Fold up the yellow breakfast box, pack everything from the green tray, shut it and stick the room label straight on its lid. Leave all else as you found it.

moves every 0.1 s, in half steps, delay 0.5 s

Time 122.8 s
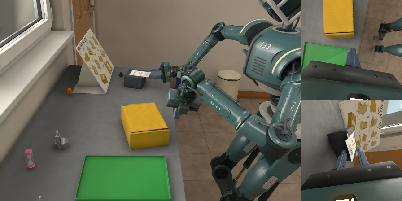C528 R501669659404521519479402504028e604605671 L530641488485589543599516501000e595618422

hold
hold
R502498500
R506474498
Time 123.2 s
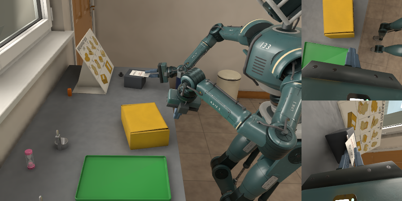C528 R499670659404521518479402504016e601606670 L530641488485589543599516501000e595618422

R512446496
R514436492500502500500
R512442480
R509454448500494498500
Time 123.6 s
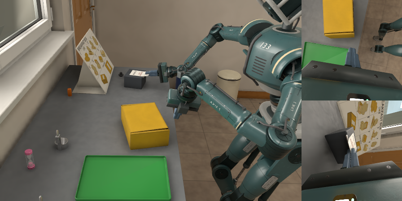C528 R499670659404521518480402504000e601606670 L530641488485589543599516501000e595618422

R509466418500488498500e496488500
R509474396500488498500
R507480386500488498500
R505484384500486498500
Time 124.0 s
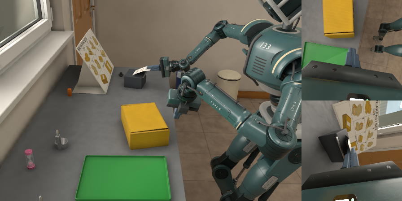C528 R501659657404521519479402504000e607602672 L530641488485589543599516501000e595618422

R507484384500486498500
R507484384500486498500e448502477
R507486392500486498500e446500473
R505490434
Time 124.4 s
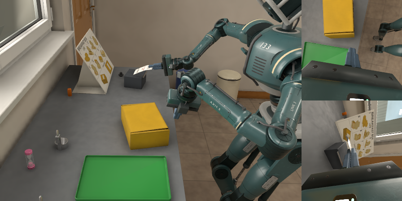C528 R503652639403523511478403503000e607600673 L530641488485589543599516501000e595618422

R502496478
hold
hold
hold
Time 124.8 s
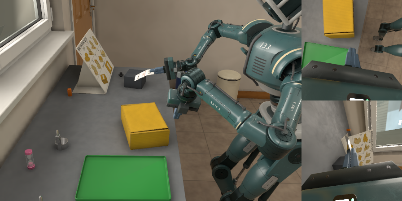C528 R505649616403524502476403500000e598601669 L530641488485589543599516501000e595618422

hold
R498500502
hold
hold
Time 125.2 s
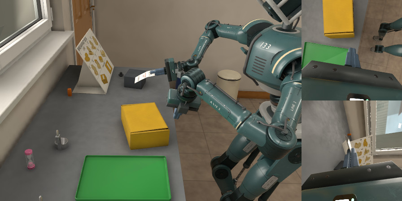C528 R506647607403524499476403499000e593601666 L530641488485589543599516501000e595618422

hold
R499502452500494500500
R497506402500488500500
R495508380500488500500e425520443
R495506382500488500500e425518433
R495504382500488500500e431516431
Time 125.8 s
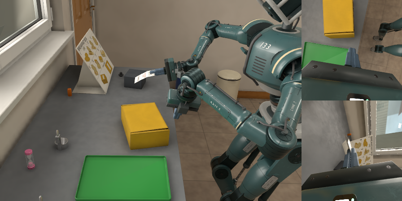C528 R505647608403524499476403499000e593601666 L530641488485589543599516501000e595618422

R497504382500486500500e439518427 L494502504
R497506384500486500500e445518423 L464512528500494500500
R497506384500488500500e449518419 L433520553500488500500
R497512388500488500500e457520420 L417524567500484500500
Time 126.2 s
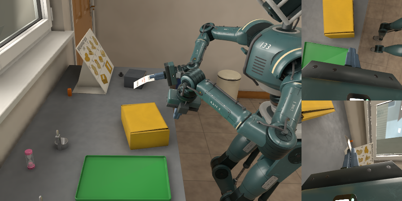C528 R505649591403524493476403498000e583604659 L530641488485589543599516501000e595618422

R501516396500488500500e467522424 L415524567500484500500
R509528418e479528434 L415524567500484500500
R513538442e489532448 L415526567502484502500
R508528472 L413526567500484502500
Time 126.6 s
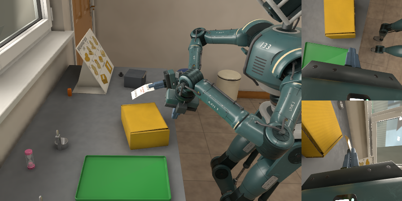C528 R504649568404524485476403496000e569608643 L529641488485589543599516502000e592619424

L421522561500484502500
R500500500 L452512539
L482504512
hold
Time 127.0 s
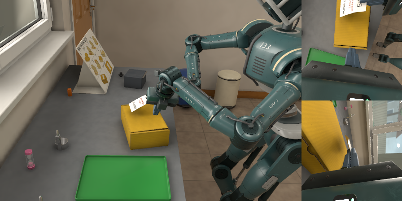C528 R505654543406524477476403494000e561613626 L509648504481589541598515514000e577622439

L500500498500498500500
hold
hold
hold
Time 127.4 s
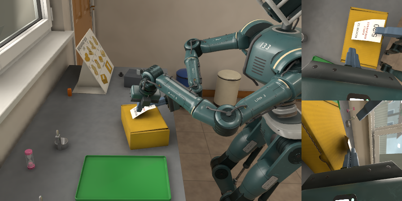C528 R506657540406524477476403494000e561616622 L494652517476589539596515523000e567622454

hold
L498500500
hold
hold
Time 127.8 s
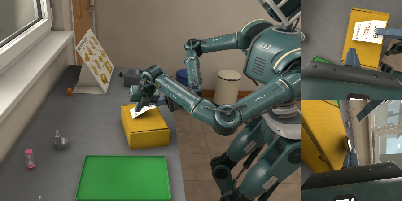C528 R506657539406524477476403494000e561616622 L494652517476589539596515524000e567622455

hold
R504514498 L485516546
R508530496 L475532590
R508534500 L475542598
R506528502 L479546576
R504516500 L488552544
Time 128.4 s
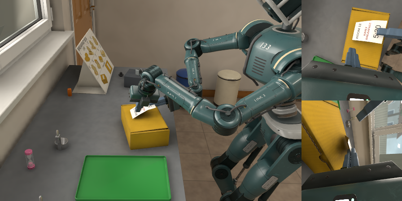C528 R506657539406524477476403494000e561616622 L493652516476589539596515524000e567622455

R502506500 L496554520
L498544506
L500530502
L500516498
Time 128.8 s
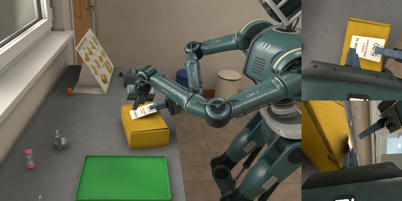C528 R507662539406525477476403494000e562619621 L489658531476589539596515524000e563623467

R502500498500500500512 L498514498
R502496498
R500492500
R498494502
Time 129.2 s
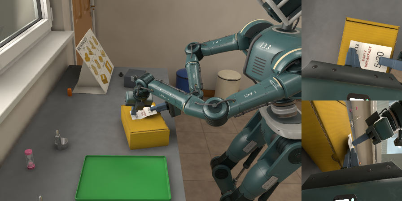C528 R507664539406524477476403494000e562621621 L488669537476589539596515524000e563626474

hold
hold
hold
hold
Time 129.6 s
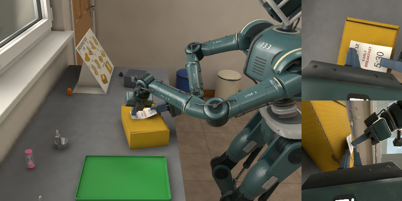C528 R508663539406524477476403494012e562621621 L488669537475589539596516524000e563626474

hold
hold
R496502498
hold
